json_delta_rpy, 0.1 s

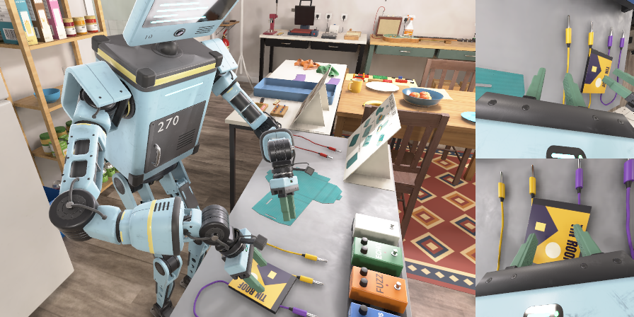R 591 -211 49, 43 34 -84, 47 -88 -12, 65. L 552 14 73, 45 -36 -82, 1 -91 41, 34. Base. Camera 869 -690 716, -51 70 -50, 80 60 0

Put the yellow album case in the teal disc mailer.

{"right": {"position": {"x": 0.6, "y": -6.6, "z": 0.0}, "rotation": {"roll": 1.8, "pitch": 1.5, "yaw": -3.2}, "grip": 0.31}, "left": {"position": {"x": 5.5, "y": -18.5, "z": -3.5}, "rotation": {"roll": 0.0, "pitch": 0.0, "yaw": 0.5}}}
